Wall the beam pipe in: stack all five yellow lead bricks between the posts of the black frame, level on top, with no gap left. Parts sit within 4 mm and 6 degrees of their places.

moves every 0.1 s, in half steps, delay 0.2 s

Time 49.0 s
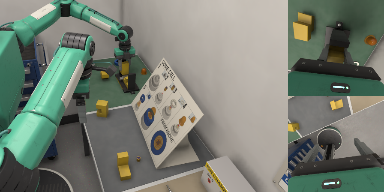C537 R457628405500600500515500401110e438596316 L481688567501600499593500536040e394610596

L496500498
L496500498
L496500498
L498500498
L498498498
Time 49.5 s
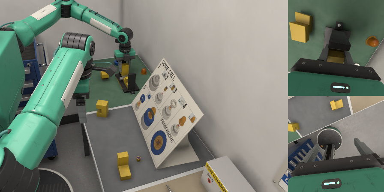C537 R457628405500600500515500401110e438596316 L481691567501600499593500536040e394612596

L498498498
L496500498
L496500498
L496500498
L498496498
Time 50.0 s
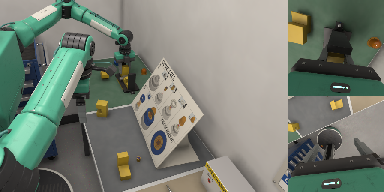C537 R457628405500600500515500401110e438596316 L481694567501600499593500536040e395613596

L498494498
hold
hold
L498500498500500500514
L496498496
hold
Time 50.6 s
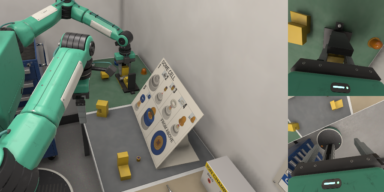C537 R457628405500600500515500401110e438596316 L481695567501600500593499536040e395613596

L498498498
L498498500
hold
hold
hold
hold
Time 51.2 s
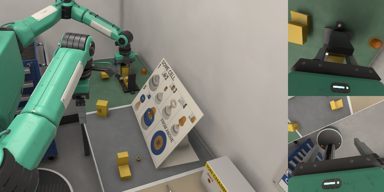C537 R457628405500600500515500401110e438596316 L481695567501600500593500536054e395613596

hold
L498498500
hold
L498498500
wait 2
L498466500
L498432500e494472498
L492404498500502500500
L482394498
L456408499500504502500
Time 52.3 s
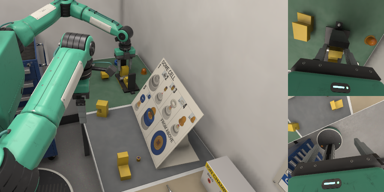C537 R457628405500600500515500401110e438596316 L480683567501600499593499536054e392608597

L430434501500506500510
L410484500500508500500e426508527
L402528500500510502500e424522527
L412564498500510502500
L432582499
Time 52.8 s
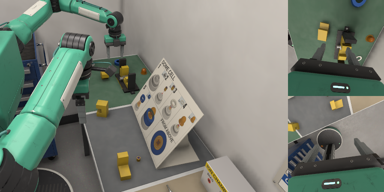C537 R457628405500600500515500401110e438596316 L465671567501600500595499531064e379607601

L460580497500504502500
L482564498
L494534498
L496510498
hold
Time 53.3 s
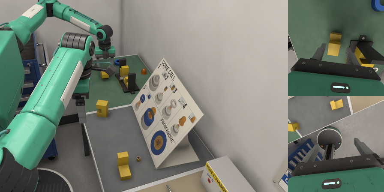C537 R457628405500600500515500401110e438596316 L453690567499600500596501526064e369616605

hold
L494514498
L492532498
L492544498
L496546498500500498500
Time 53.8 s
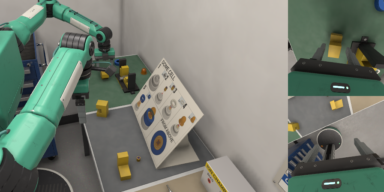C537 R457628405500600500515500401110e438596316 L452694567500600500596500527064e368617605

L498538498
L498526498
L498512498
hold
hold
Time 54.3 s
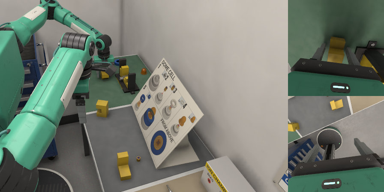C537 R457628405500600500515500401110e438596316 L451703567500600500596500527064e370619605

L498496500500500500460
L498498500500500500460
L498498498500500500460
L498498498500500500460
hold
hold
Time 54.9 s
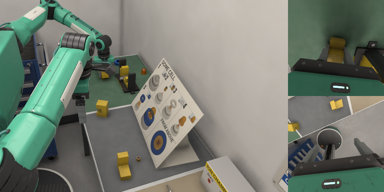C537 R457628405500600500515500401110e438596316 L451703567500600500596500527040e370619605

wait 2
L498472498
L500442498
L504410496
L506390494
L520388490500498500500
L536398485500496500500
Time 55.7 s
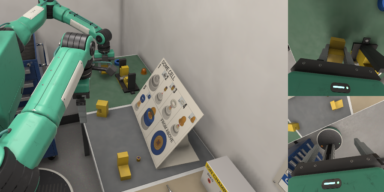C537 R457628405500600500515500401110e438596316 L452688567500600499596500527040e367617605

L556418477500496500500
L572434473500494498500e574458475
L583458467500492498500e585462469
L587476466500492498500e593474464
L589492466500494500500e593482460
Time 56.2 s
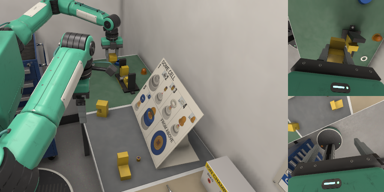C537 R457628405500600500515500401110e438596316 L468670562500600499595500532040e382608600

L585498467500494498500e587486458
L556514477e561498469
L526526486500498498500e534512485
L504518496e514510494
Le508502496
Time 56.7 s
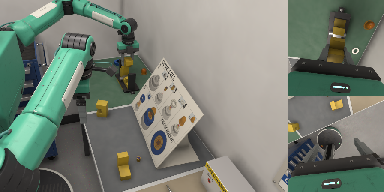C537 R457628405500600500515500401110e438596316 L486675555500600499593501536040e400607592

hold
hold
hold
hold
L498514498
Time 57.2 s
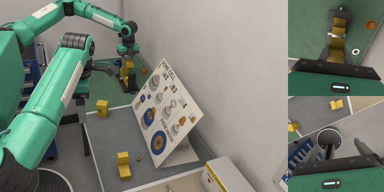C537 R457628405500600500515500401110e438596316 L486676555500600499593500536040e400607592

L496534496500498498500
L496540496
L498530498e508512498
L498514498e508504496
L496498498e504502498
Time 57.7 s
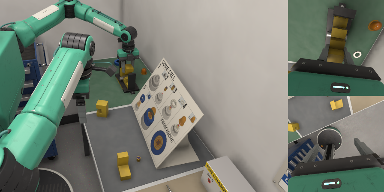C537 R457628405500600500515500401110e438596316 L486684554501600499593500537040e401610593

Le504502498
hold
hold
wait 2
L496492498
L496496498
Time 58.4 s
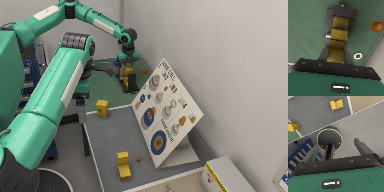C537 R457628405500600500515500401110e438596316 L486686555501600499593500537040e401611593

L498500498
L498502498
L498502498
L496502498
L496500498
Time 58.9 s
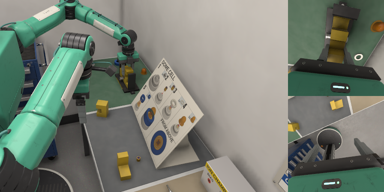C537 R457628405500600500515500401110e438596316 L486689555501600499593500537040e401612593

L498502498e506500496
L498502498e510500494
L498500498e508504496
L498500498e508504496
L496502498e508504496
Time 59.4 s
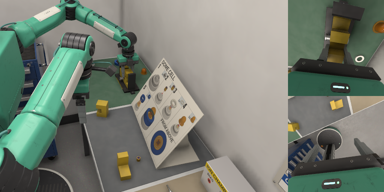C537 R457628405500600500515500401110e438596316 L486692555500600499593500537040e402613592

L496502498e508504496
L498498498e508504496
Le504502498
L498496498
hold
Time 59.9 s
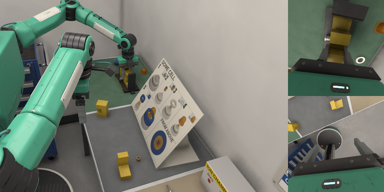C537 R457628405500600500515500401110e438596316 L486693555501600499593500537040e402614592

hold
L498500498500502500514
L498498498
hold
hold
hold
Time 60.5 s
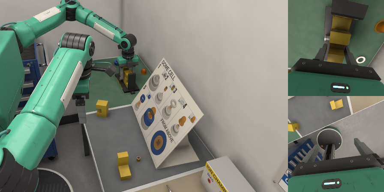C537 R457628405500600500515500401110e438596316 L486693554501600499593500536054e402614592

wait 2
L498468498
L498436496e496476498
L498412484496500498500e492466498
L497408464492500496500e492468498
L499424436486500494500e502478494
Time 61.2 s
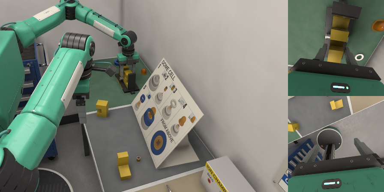C537 R457628405500600500515500401110e438596316 L486685554501600499593499536054e401610592

L500450410480502494500e512488490
L500478394476502492500
L500494388474502492500
L500504386472502492500
L500504386472504490500e526514486
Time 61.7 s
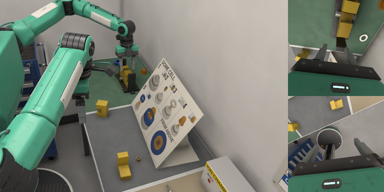C537 R457628405500600500515500401110e438596316 L486671532507598483594499535054e403607591

L498504386472504490500
L498504388474502490500
L500504388474502492500
L500504386472502492510e536524479
L500504386472502490500e538522475
